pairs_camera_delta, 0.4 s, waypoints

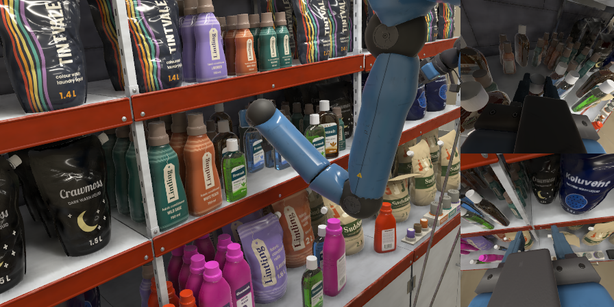R 599 -218 1418, -50 46 73, 71 -26 65, 57. L 68 -103 1296, -6 0 100, 99 -10 6, 31. Base. Camera 810, -8 -96 -28

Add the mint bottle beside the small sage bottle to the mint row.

R: position x=+0 y=+0 z=+0 | L: position x=+36 y=+4 z=-30 rotation rx=+1.0 ry=+9.2 rz=+2.7 grip=-10 | base forward=+0 left=+0 turn_left=+0.0
